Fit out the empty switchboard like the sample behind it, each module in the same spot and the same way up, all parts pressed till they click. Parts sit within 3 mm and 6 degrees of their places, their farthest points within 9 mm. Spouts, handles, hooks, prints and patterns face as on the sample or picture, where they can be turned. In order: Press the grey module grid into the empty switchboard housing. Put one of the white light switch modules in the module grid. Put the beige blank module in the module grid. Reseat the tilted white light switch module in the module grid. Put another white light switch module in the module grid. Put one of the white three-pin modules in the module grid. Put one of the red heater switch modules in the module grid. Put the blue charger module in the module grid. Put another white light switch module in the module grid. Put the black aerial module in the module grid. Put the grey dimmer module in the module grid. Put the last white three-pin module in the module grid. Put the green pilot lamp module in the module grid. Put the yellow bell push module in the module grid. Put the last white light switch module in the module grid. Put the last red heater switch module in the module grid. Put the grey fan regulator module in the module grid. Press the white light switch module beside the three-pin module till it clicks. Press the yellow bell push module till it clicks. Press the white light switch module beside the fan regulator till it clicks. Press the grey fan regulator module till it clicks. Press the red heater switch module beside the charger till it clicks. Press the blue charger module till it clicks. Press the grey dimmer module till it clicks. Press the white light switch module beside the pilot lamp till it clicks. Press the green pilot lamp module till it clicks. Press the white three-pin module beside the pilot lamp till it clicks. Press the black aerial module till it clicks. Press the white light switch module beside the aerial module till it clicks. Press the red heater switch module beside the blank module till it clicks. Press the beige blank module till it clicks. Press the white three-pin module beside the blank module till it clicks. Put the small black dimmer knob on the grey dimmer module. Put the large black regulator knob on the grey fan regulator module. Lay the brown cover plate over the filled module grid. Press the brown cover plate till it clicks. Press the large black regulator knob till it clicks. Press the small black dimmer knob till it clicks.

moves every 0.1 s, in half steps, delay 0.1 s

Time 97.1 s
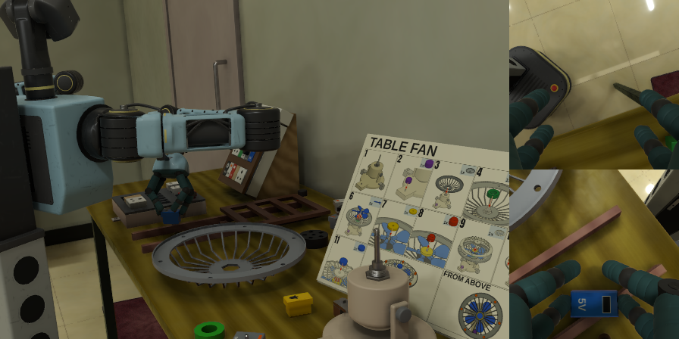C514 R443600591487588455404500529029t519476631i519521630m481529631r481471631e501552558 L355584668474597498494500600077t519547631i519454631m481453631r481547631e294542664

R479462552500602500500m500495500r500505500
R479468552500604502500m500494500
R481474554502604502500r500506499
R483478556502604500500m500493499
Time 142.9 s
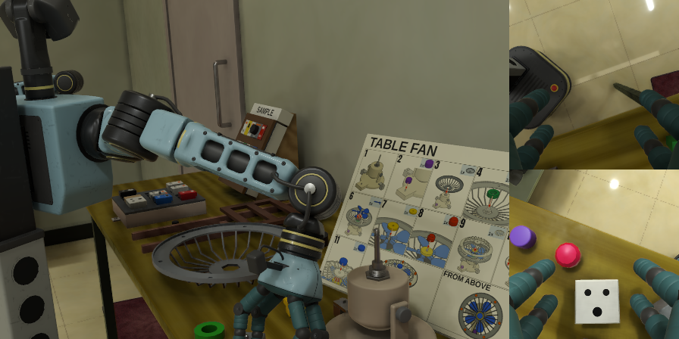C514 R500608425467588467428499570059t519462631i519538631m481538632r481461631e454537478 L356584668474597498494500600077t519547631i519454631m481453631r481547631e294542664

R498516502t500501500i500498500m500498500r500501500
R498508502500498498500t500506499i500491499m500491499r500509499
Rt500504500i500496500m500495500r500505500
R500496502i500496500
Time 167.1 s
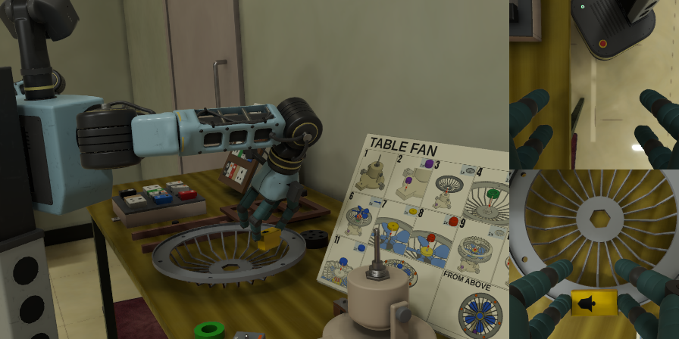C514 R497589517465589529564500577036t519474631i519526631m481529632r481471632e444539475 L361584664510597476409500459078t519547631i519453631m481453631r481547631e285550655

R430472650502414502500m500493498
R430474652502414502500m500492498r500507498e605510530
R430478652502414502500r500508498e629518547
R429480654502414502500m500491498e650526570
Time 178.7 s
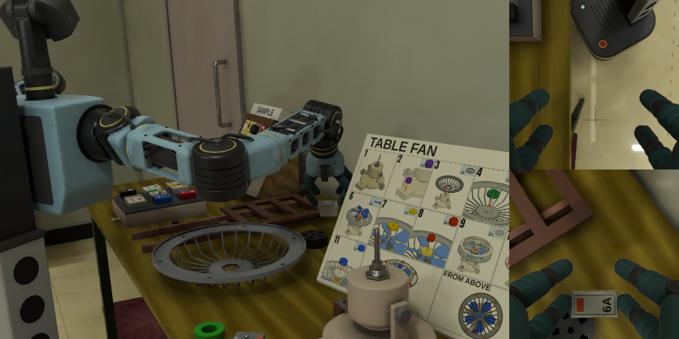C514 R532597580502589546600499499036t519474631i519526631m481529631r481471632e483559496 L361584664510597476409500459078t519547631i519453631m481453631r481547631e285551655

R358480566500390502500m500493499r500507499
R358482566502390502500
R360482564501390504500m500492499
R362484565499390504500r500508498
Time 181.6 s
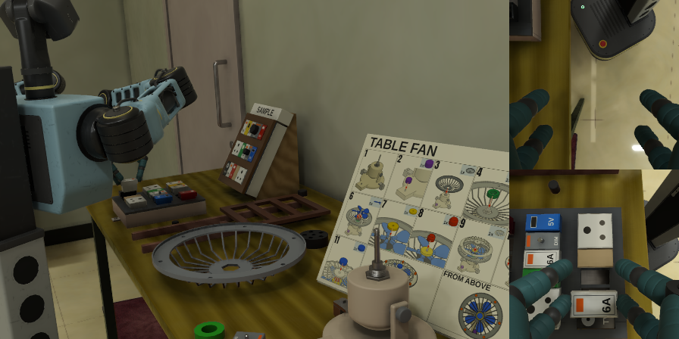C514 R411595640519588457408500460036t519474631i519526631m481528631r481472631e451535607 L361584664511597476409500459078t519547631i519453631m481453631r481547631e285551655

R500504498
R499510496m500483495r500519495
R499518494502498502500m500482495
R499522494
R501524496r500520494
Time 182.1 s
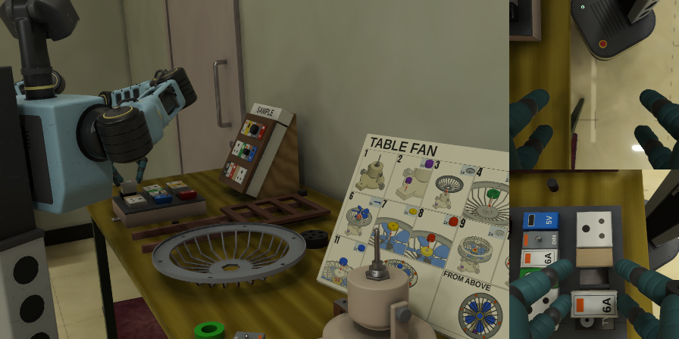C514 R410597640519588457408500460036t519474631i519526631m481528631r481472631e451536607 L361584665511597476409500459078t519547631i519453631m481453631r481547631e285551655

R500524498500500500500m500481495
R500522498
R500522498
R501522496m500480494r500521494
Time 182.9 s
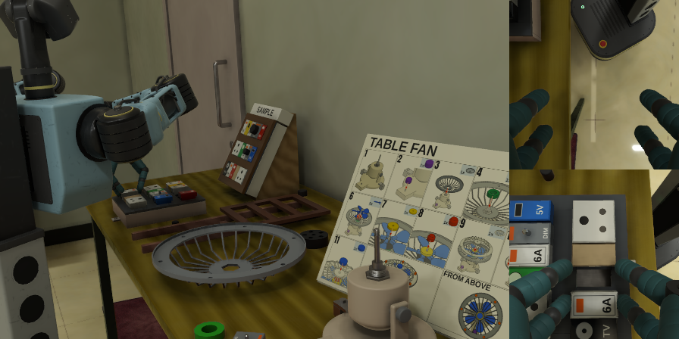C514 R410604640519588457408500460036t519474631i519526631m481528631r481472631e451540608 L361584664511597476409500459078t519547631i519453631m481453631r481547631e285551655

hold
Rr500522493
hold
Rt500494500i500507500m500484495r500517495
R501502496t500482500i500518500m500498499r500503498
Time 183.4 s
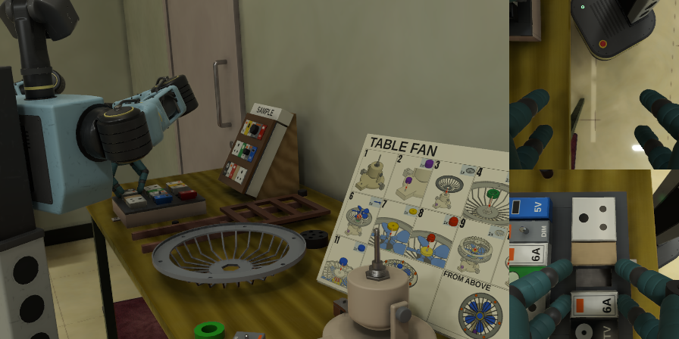C514 R410604640519588457408500460038t519473631i519527631m481528631r481472631e451540608 L361584664511597476409500459078t519547631i519453631m481453631r481547631e285551655

R501500496t500480500i500520500m500504500r500497500
R500498498m500507500r500494500
R500494498m500510501r500491501e494490499
R501484496m500513501r500488501
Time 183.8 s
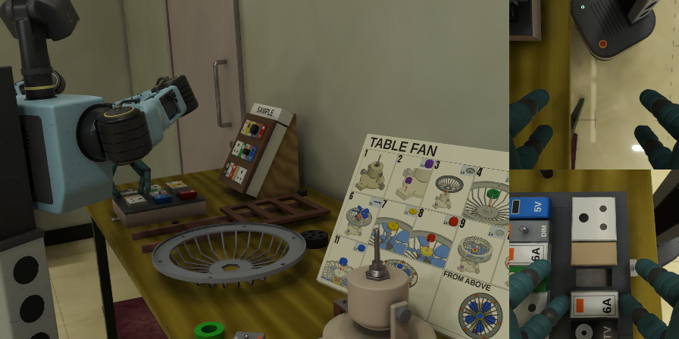C514 R410604640519588457408500460076t519453631i519545631m481534631r481467631e451539608 L361584665511597476409500459078t519547631i519453631m481453631r481547631e285551655

R501474496m500512500r500487500
R505456495502502500500m500509500r500490500
R516446488502508500500r500491499
R549450468508528503500r500495500
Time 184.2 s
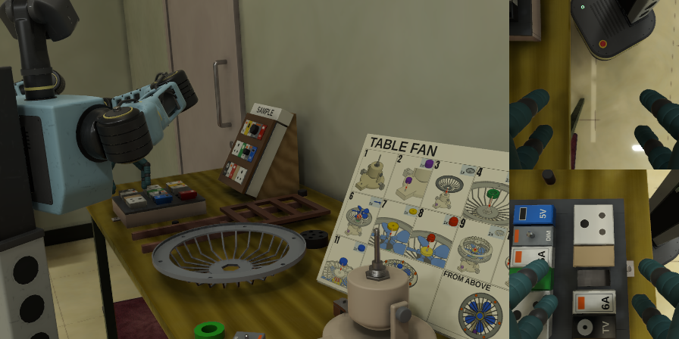C514 R411598639518589457408500461077t519453631i519547631m481545632r481455631e452536607 L361584665511597476409500459078t519547631i519453631m481453631r481547631e285551655

R579466448512546504500r500498500e615462440
R573482449512542504500e602470443
Re559484463
R514496486
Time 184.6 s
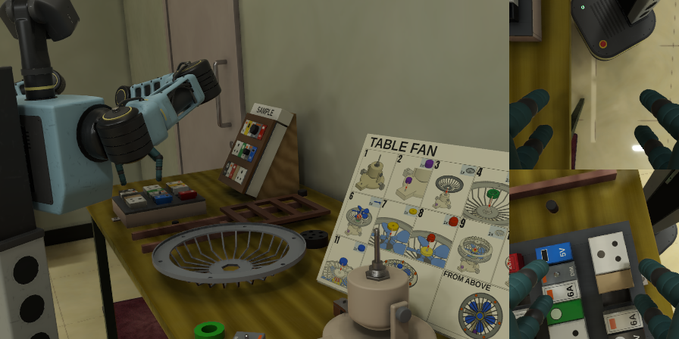C514 R422594633508592461402500481077t519453631i519547631m481546632r481452631e468531599 L361584664511597476409500459078t519547631i519453631m481453631r481547631e285551655

hold
hold
hold
R547498468508528501500t500510500i500494500m500491500r500510500
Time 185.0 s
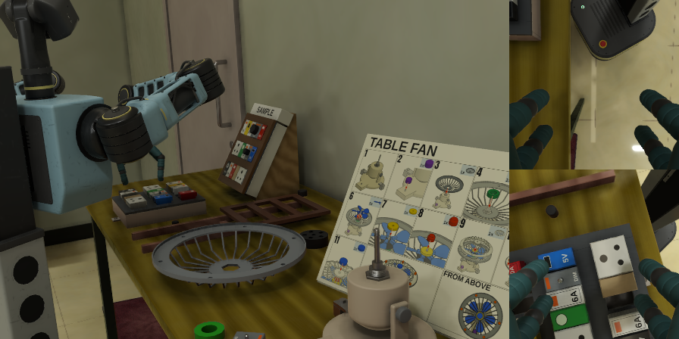C514 R421594633507591460402500482077t519453631i519547631m481546632r481452631e469531598 L361584665511597476409500459078t519547631i519453631m481453631r481547631e285551655

R591498439516554500500
R626498416522574499500t500504500m500497500r500504500e636482356
R637500407522582499500t500503500i500495501m500496500r500504500e625486331
R637502407523584495500i500496500m500497499r500503499e605494316
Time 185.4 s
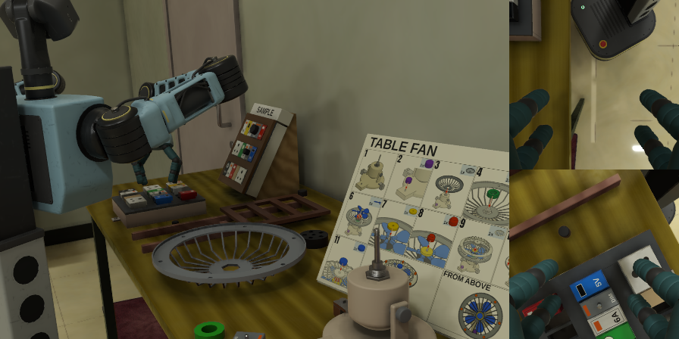C514 R439594622495595470401500517064t519461631i519541631m481540632r481460631e488528579 L361584664511597476409500459078t519547631i519453631m481453631r481547631e285551655

R635504409521586493500t500509499i500488499m500488498r500512499e582508307
R635506411520586488500t500503500i500495500m500495500r500505500e557520308
R637508411520586486500t500499500i500501500m500501500r500499500e535536309
R638508413516586482500i500504500e516548318
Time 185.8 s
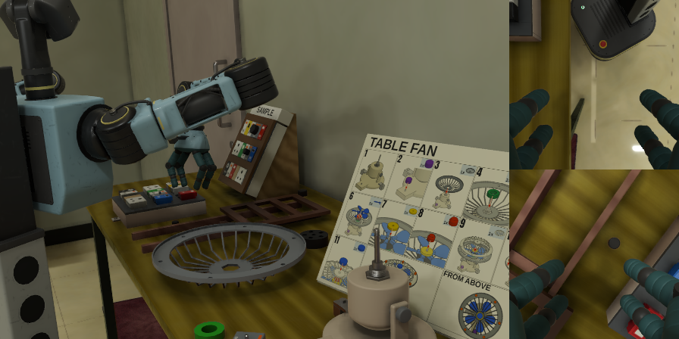C514 R461595608489598487421500562053t519465631i519534631m481533631r481467631e499531547 L361584664511596476409500459078t519547631i519453631m481453631r481547631e285551655

R638508415515584480500i500503500e498558332
R638510417513584479500e481562352
R639512421511584477500
R639512423507586477500
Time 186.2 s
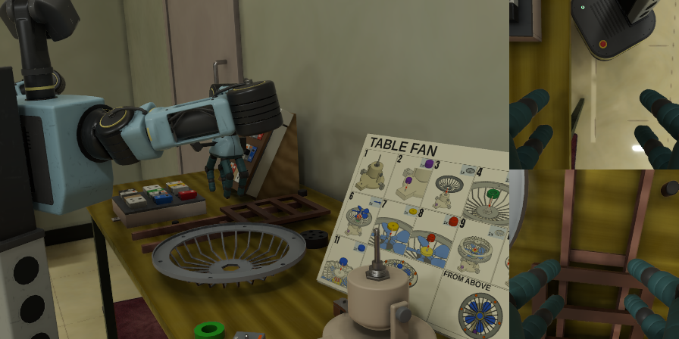C514 R484596595496600499459499591057t519463631i519537631m481536631r481463631e498541520 L361584664511597476409500459078t519547631i519453631m481453631r481547631e285551655

R641512424503584474500
R641512426499584474500
R643514426497584473500
R643514428495584473500
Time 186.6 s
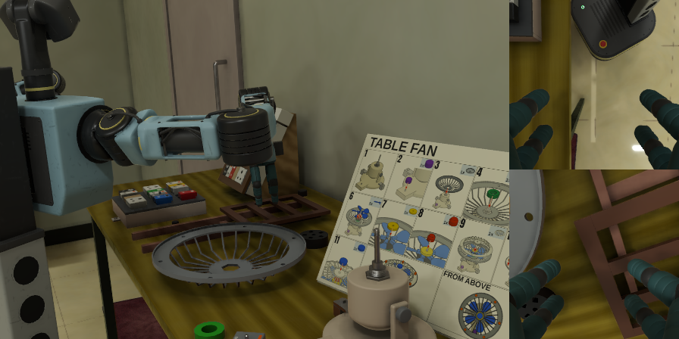C514 R508598583509600500506500600057t519463631i519537631m481537631r481463631e493550508 L361584664511597476409500459078t519547631i519453631m481453631r481547631e285551655

R643516428493582475500
R643516428489580474500
R644516430489580476500
R644516430487578478500
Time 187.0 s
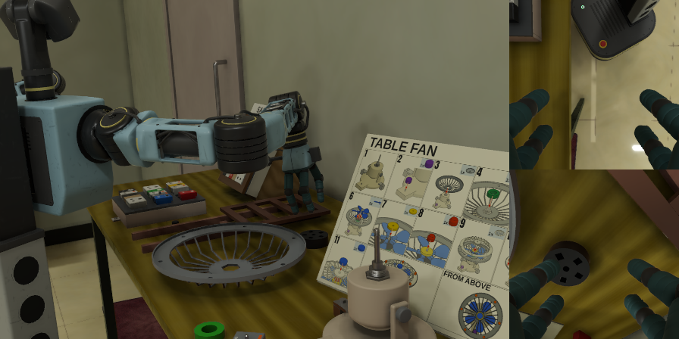C514 R532601572519598489550501587057t519463631i519537631m481537631r481463631e493551507 L361584664511597476409500459078t519547631i519453631m481453631r481547631e285551655

R644516430484578480500
R642518430482576482500e529464568
R640518432480574483500e535470585
R629518438482566486500e532474597
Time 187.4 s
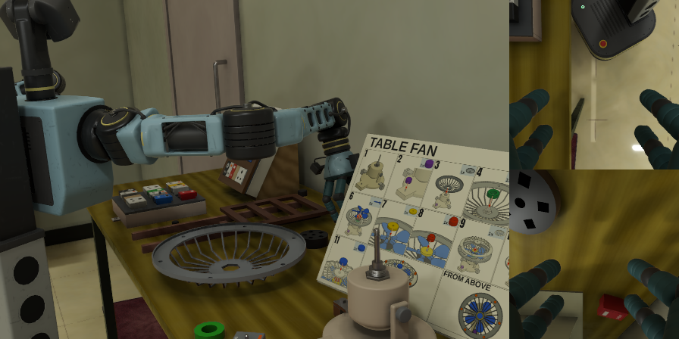C514 R556604560518594471582502557058t519463631i519537631m481537631r481463631e497546517 L361584664511597476409500459078t519547631i519453631m481453631r481547631e285551655

R610522446483556488500
R582524460487542490500
R556524473491530491500
R530518484
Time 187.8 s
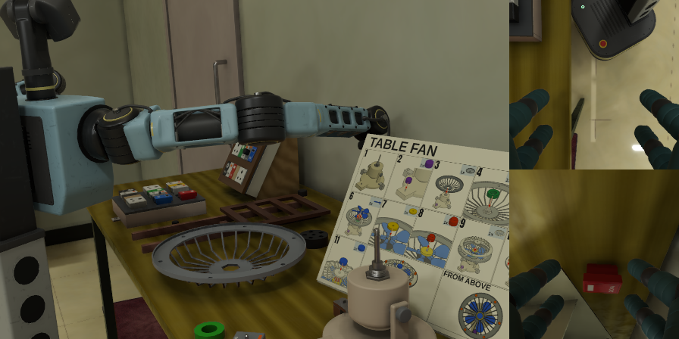C514 R571609553512591459595501532058t519463631i519537631m481537631r481463631e501545533 L361584664511597476409500459078t519547631i519453631m481453631r481547631e285551655

hold
hold
hold
hold
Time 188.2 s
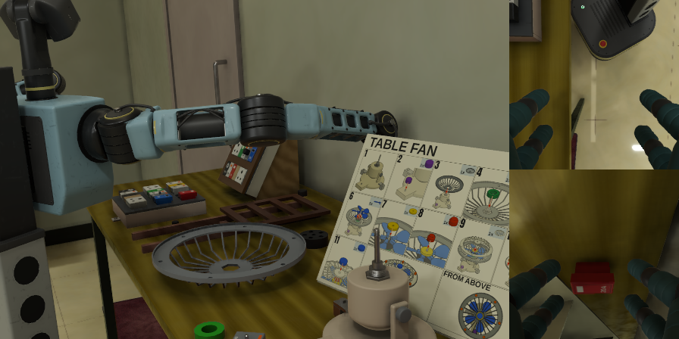C514 R573610552513590458596500529058t519463631i519537631m481537631r481463631e502546535 L361584664511597476409500459078t519547631i519453631m481453631r481547631e285551655

hold
hold
R498498500
R496498501
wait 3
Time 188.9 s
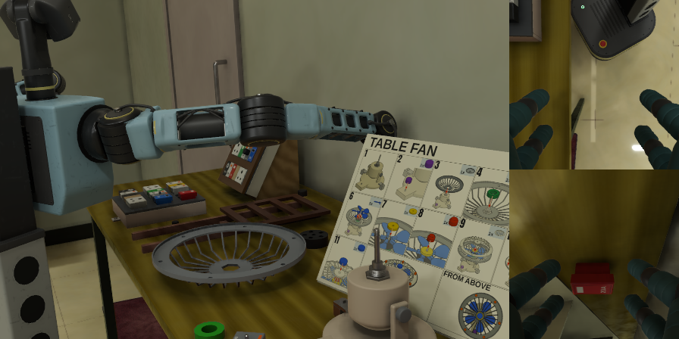C514 R573610552513590458596500529058t519463631i519537631m481537631r481463631e502546535 L361584664511597476409500459078t519547631i519453631m481453631r481547631e285551655

hold
R496504499
R494510499
R494520499
R496526499
R498522500
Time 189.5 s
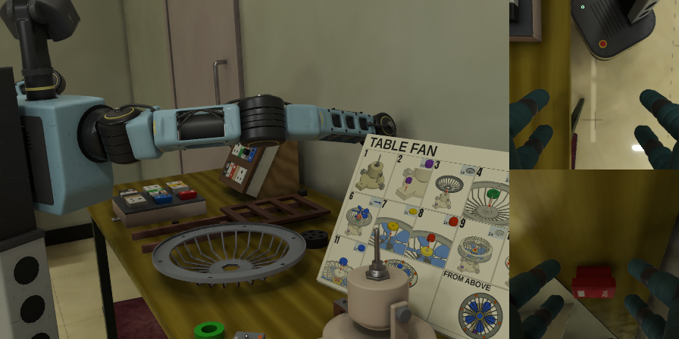C514 R572612552513590458596500529058t519463631i519537631m481537631r481463631e502547535 L361584664511597476409500459078t519547631i519453631m481453631r481547631e285551655

hold
hold
hold
hold
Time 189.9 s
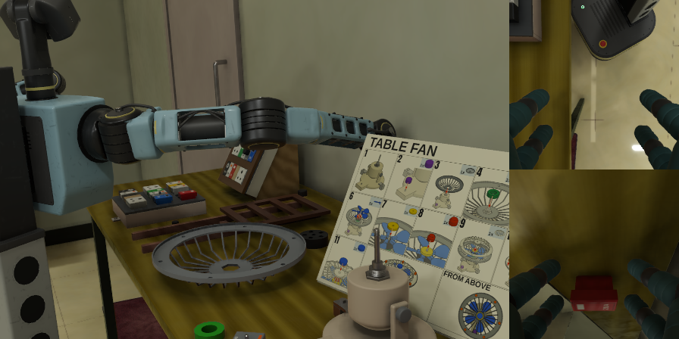C514 R572614552513590458596500529058t519463631i519537631m481537631r481463631e502547535 L361584664511597476409500459078t519547631i519453631m481453631r481547631e285551655

R498500500t500512500i500488500m500488500r500512500
R498502500
Rt500508500i500492500m500493500r500508500
Rt500504499i500493499m500492499r500508499
R498500498t500508497i500486496m500484496r500516496
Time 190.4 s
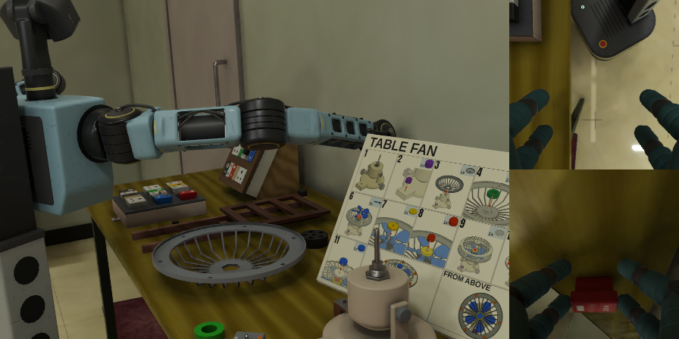C514 R572615552513590458596500529037t519474631i519527631m481529631r481471631e502548535 L361584664511597476409500459078t519547631i519453631m481453631r481547631e285551655

Rt500514495i500477492m500474492r500525492
Rt500513496i500479492m500473491r500526491
R498496500t500507498i500488496m500475492r500525492
R498474500t500490504i500516506m500496500r500504500
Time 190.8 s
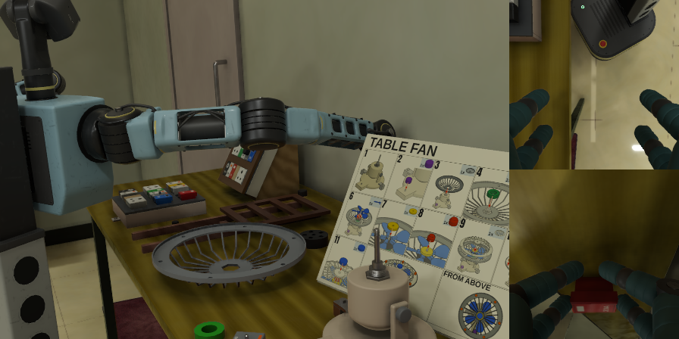C514 R572615552513590458596500529003t519487627i519506624m481527631r481472631e502548535 L361584664511597476409500459078t519547631i519453631m481453631r481547631e285551655

R491446505502498502500i500519507m500495500r500505500
R468424526506484503500r500506501
R439414552511468506500m500493499r500508500
R411422577517452508500m500492499r500509499
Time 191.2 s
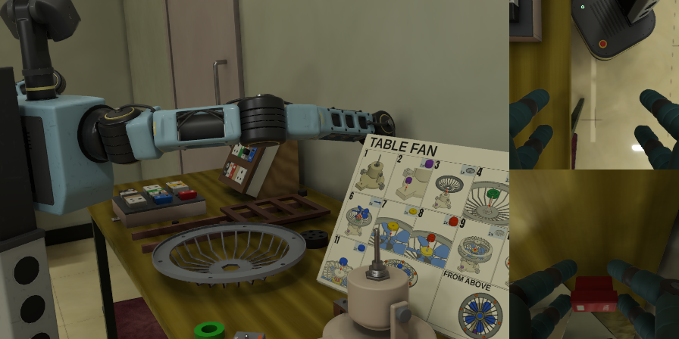C514 R570607555514591461594500534029t519477631i519522631m481529632r481471632e501544530 L361584664510597476409500459078t519547631i519453631m481453631r481547631e285551655

R393434591519444511500m500491498r500510498
R382450600519438513500m500490498r500510498e486494454
R377460605518434514500m500489498r500511497e490494470
R377468607518432518500m500488498r500512497e495490489
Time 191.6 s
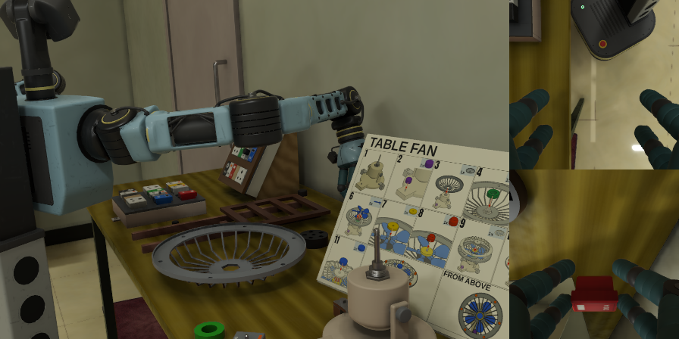C514 R553596570520595476579500562031t519476631i519524631m481529632r481472632e498543520 L361584664510597476409500459078t519547631i519453631m481453631r481547631e285551655

R377474607516432520500
R377478609512432520500m500487497r500513497
R375482609510430517500m500486497
R375486611506428517500m500485496r500514496
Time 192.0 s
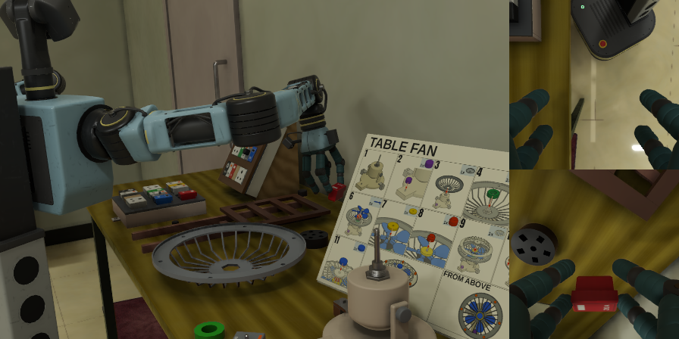C514 R533592588517598490550500587031t519476631i519524631m481529632r481472632e499541522 L361584664510597476409500459078t519547631i519453631m481453631r481547631e285551655

R375490611504428515500m500484496r500515496e510470560
R376492613502428512500m500483496e510468576
R376496613503428508500r500516496e507466586
R376498613501426506500m500482495r500516495e503470597
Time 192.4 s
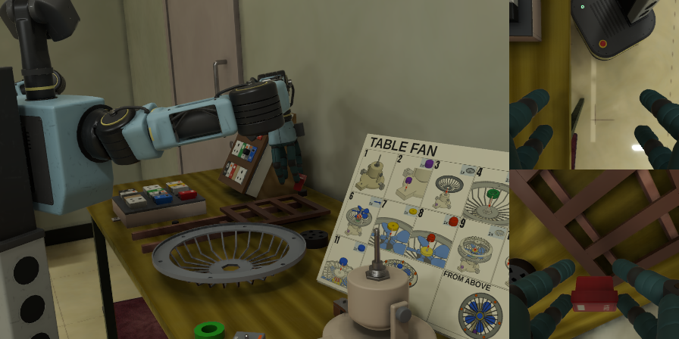C514 R513590607513599498511501599031t519476631i519524631m481528632r481472632e500536534 L361584664510597476409500459078t519547631i519453631m481453631r481547631e285551655

R376502613502426502500m500481495r500517495e498474605
R376506613502426498500r500518495e492476610
R378508615504426497500m500480494e483478615
R378510615505426493500m500479494r500519494e475482616
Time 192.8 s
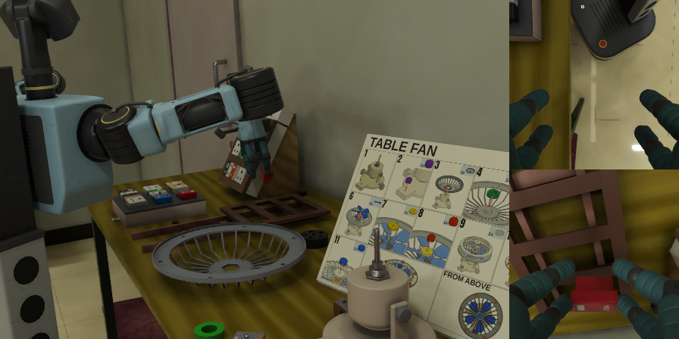C514 R493591626512599503470501595031t519476631i519524631m481528632r481472632e499532551 L361584664510597476409500459078t519547631i519453631m481453631r481547631e285551655

R378514615507426491500r500520494e467488617
R380518615512426487500m500478494
R382522616516424488500m500477493r500521493
R384526616520424488500
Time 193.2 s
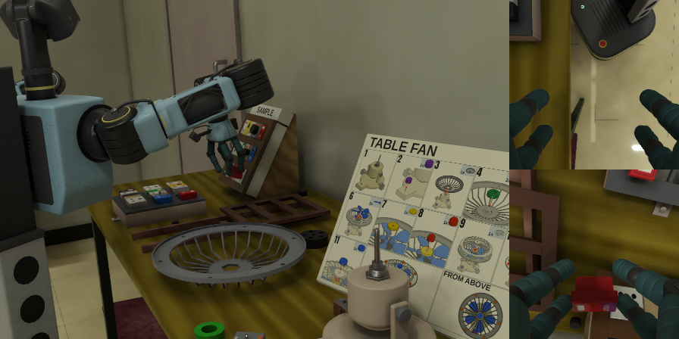C514 R474593646515598512433501575031t519476631i519524631m481528632r481472632e493531570 L361584664511597476409500459078t519547631i519453631m481453631r481547631e285551655

R386530616522426489500m500476493r500522493e449516594
R388538614524428489500m500476492r500523493e448524588
R393544611526430489500m500475492e447528580
R406552599525438493500m500474492r500524492
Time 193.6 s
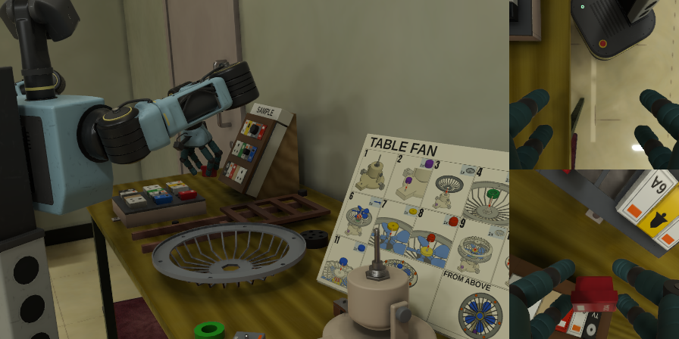C514 R456598665513595529409500541031t519476631i519524631m481528632r481472631e485534585 L361584665511597476409500459078t519547631i519453631m481453631r481547631e285551655

R423558583523448495500m500474491
R446560556516464498500m500473491r500525492
R468558532512478500500
R484548514506488501500m500472490r500526491
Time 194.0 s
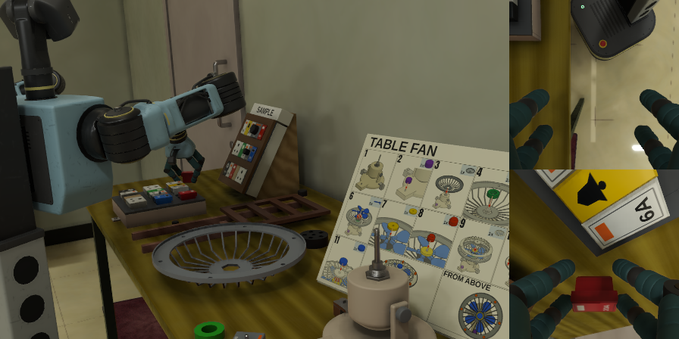C514 R444607679507591541401500515031t519476631i519524631m481528632r481472631e479541593 L361584665511597476409500459078t519547631i519453631m481453631r481547631e285551655

R491538505r500527491
R496528499502498500500m500471489
R498522498m500470489r500528490
R500516498
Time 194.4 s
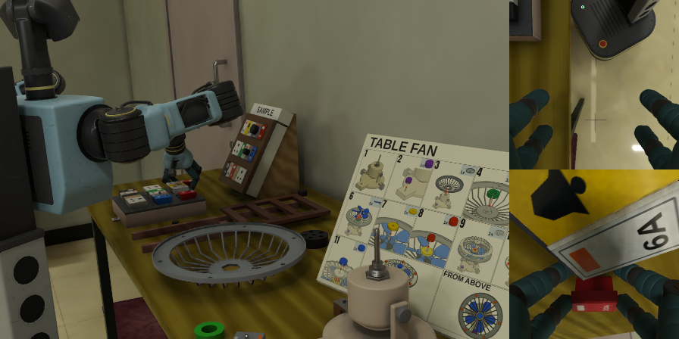C514 R442614680505590543401500511031t519476631i519524631m481527632r481472631e479544594 L361584664511597476409500459078t519547631i519453631m481453631r481547631e285551655

Rm500469489r500529490
Rm500469488r500530489
hold
Rm500468488r500531489
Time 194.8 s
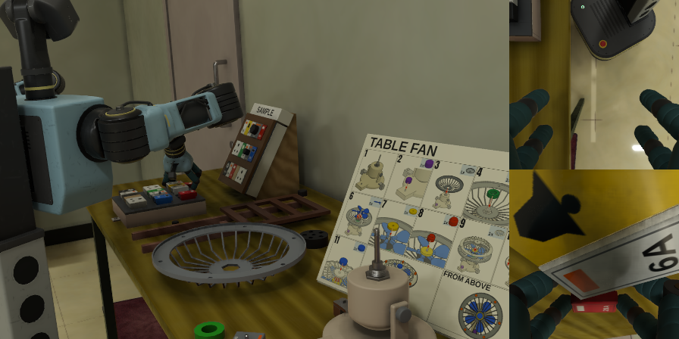C514 R442615680505590544401500511031t519476631i519524631m481527631r481472631e479544594 L361584664511597476409500459078t519547631i519453631m481453631r481547631e285551655

hold
R500502498t500487500i500513500m500479492r500519493
R500500498t500477500i500523500m500491497r500507497
Rm500495498r500504498
R501498496i500514500m500498499r500501499
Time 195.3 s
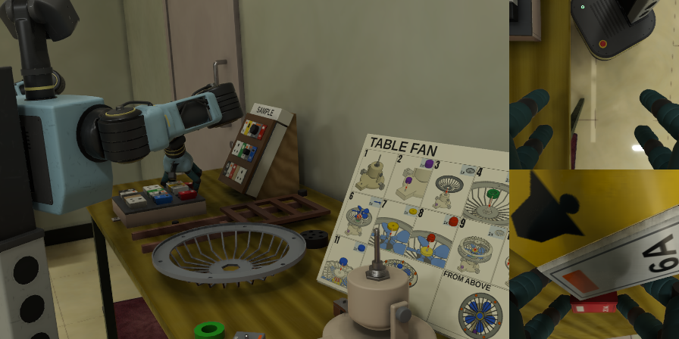C514 R442615680505590544401500511068t519457631i519541631m481528631r481471631e479544594 L361584665511597476409500459078t519547631i519453631m481453631r481547631e285551655

R501496496m500502500r500498500
R501492496m500505500r500495500
R500478498m500508500r500492501
R500456498m500513501r500488501e498474498
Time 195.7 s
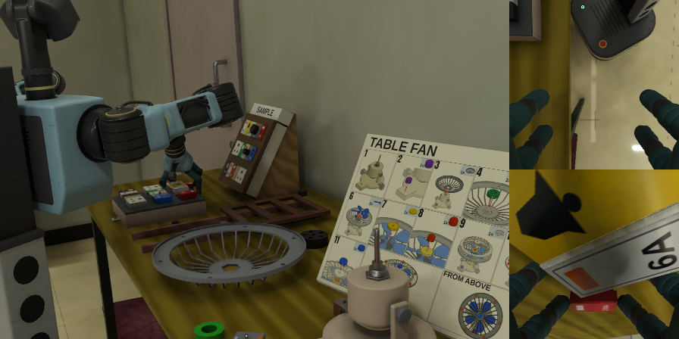C514 R442614680505590544401500511077t519453631i519547631m481532631r481467631e479544594 L361584665511597476409500459078t519547631i519453631m481453631r481547631e285551655

R505442493496516501500m500514500r500487500
R514440484487546504500m500511500r500490500
R518450474479572507500
R516464470474590511500
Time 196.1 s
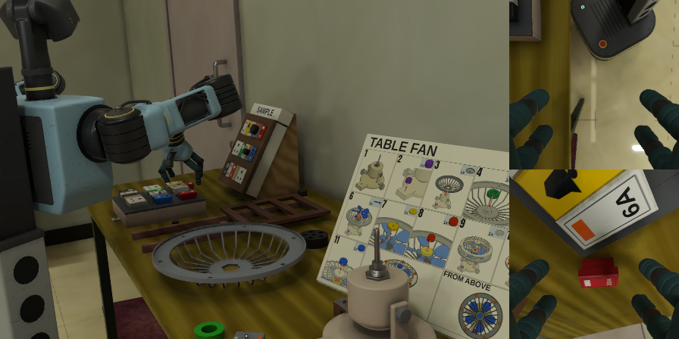C514 R444605678511592537405499531077t519453631i519547631m481545631r481454631e477538594 L361584664511597476409500459078t519547631i519453631m481453631r481547631e285551655

R508474467474598515500e465486524
R500480468476600517500m500501500e462490525
R492484469477600521500e464496526
R485486474481600524500
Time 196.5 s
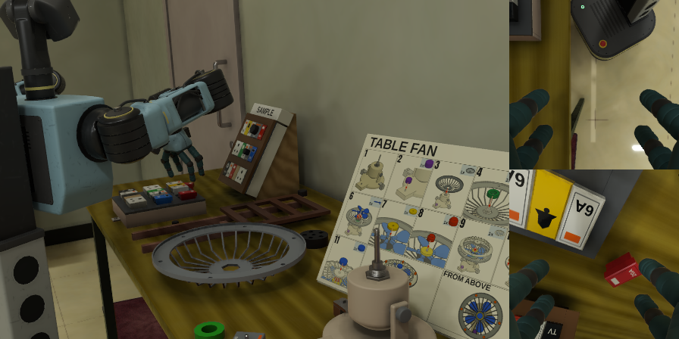C514 R445601673516598515436499577077t519453631i519547631m481546631r481454631e472536598 L361584665511597476409500459078t519547631i519453631m481453631r481547631e285551655

R480488481486600526500
R475490489490600529500
R474492497494600529500
R471492506498600530500e493508505
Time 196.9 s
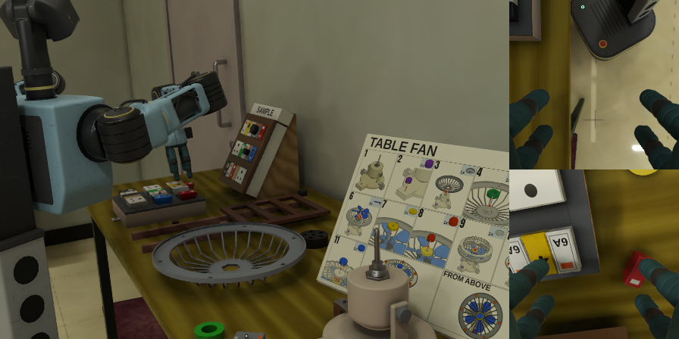C514 R441600671505600501489499599077t519453631i519547631m481547631r481454631e469538600 L361584665511597476409500459078t519547631i519453631m481453631r481547631e285551655

R472496514502600531500
R475496523508600529500
R480498530512600528500
R487498537517600526500
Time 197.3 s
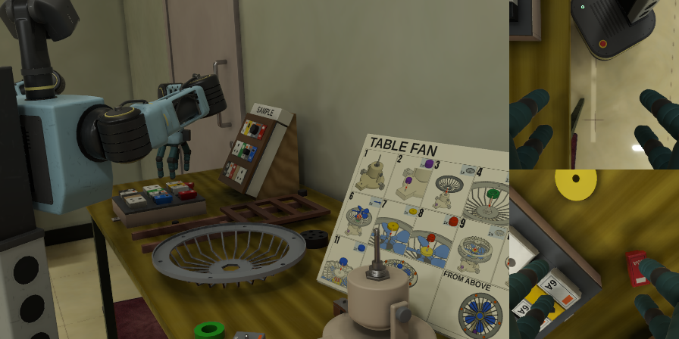C514 R436599675490599506546499589077t519453631i519547631m481547631r481454631e470540600 L361584665511597476409500459078t519547631i519453631m481453631r481547631e285551655

R495500540519598525500e518502488
R504502545523600521500e516492488
R514504546526598518500
R522506545528598514500
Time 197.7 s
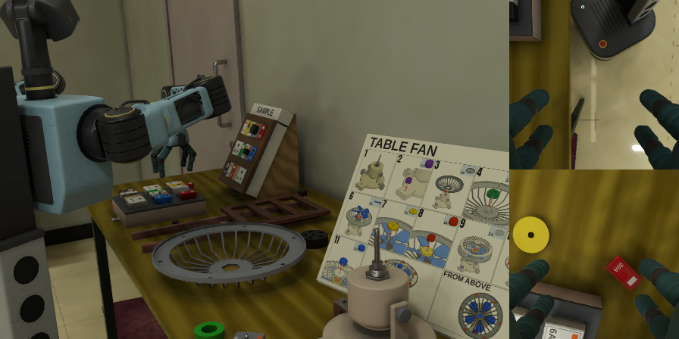C514 R436600683486596525587500550077t519453631i519547631m481547631r481454631e472539598 L361584664511597476409500459078t519547631i519453631m481453631r481547631e285551655

R529510538529592510500
R532514532528584506500
R531520524522568503500
R524526515516550500500e492494503
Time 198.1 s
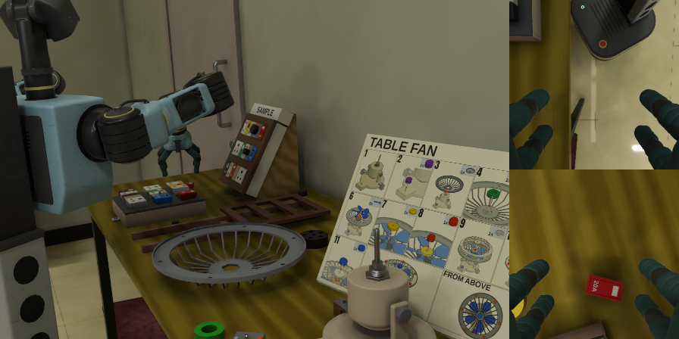C514 R441602689499590543600500502077t519453631i519547631m481547631r481454631e473538597 L361584664511597476409500459078t519547631i519453631m481453631r481547631e285551655

R515524506510530499500e491496505
R508516501506516499500
hold
hold
